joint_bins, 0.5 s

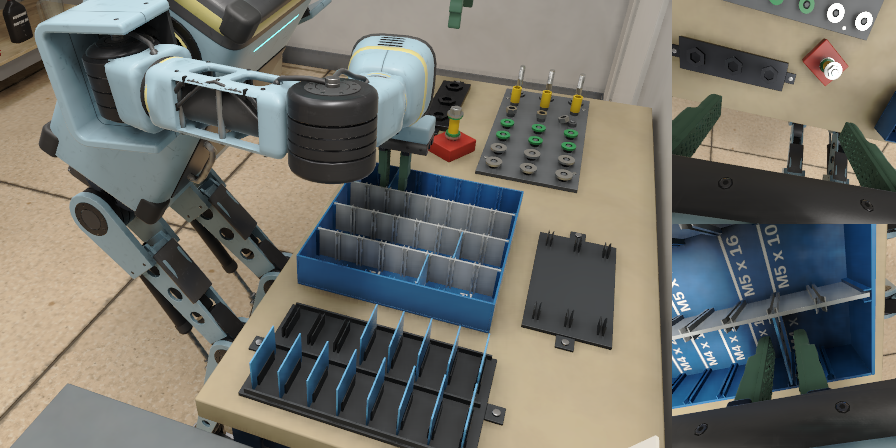R joints 126 20 -99 118 -89 82 7, 389 -35 48, 1 0 -100, -100 1 -1, 20. L joints 149 56 -92 116 -65 103 -118, 419 260 245, -1 0 -100, 0 -100 0, 110. Torso joints 362. Base. Camera 605 -908 631, -27 75 -60, 94 34 0

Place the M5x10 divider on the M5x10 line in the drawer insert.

136 132 137 129 141 136 124 46 128 128 128 128 128 128 128 255 128 128 128 128
